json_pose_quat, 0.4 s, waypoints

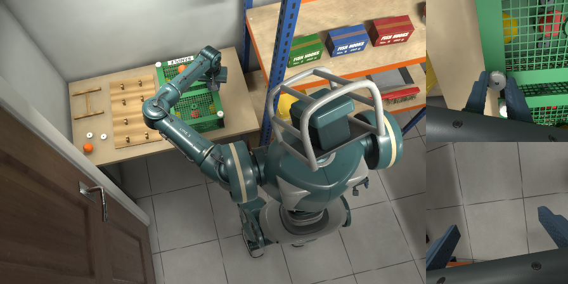R 56 -376 435, -29 -25 -92, -7 97 -24, 110. L 502 192 917, 0 0 -100, 33 94 0, 24. Base. Camera -277 307 2205, 39 -4 -92, -23 -97 -5
{"right": {"position": [0.056, -0.376, 0.435], "rotation": [0.151, 0.015, -0.980, 0.125], "gripper": 0.110}, "left": {"position": [0.502, 0.192, 0.917], "rotation": [0.003, 0.167, 0.986, -0.001], "gripper": 0.024}, "base": [0.000, 0.000, 0.000]}

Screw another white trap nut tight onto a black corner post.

{"right": {"position": [0.056, -0.375, 0.435]}, "left": {"position": [0.502, 0.193, 0.917], "rotation": [0.004, 0.608, 0.794, 0.000], "gripper": 0.021}}
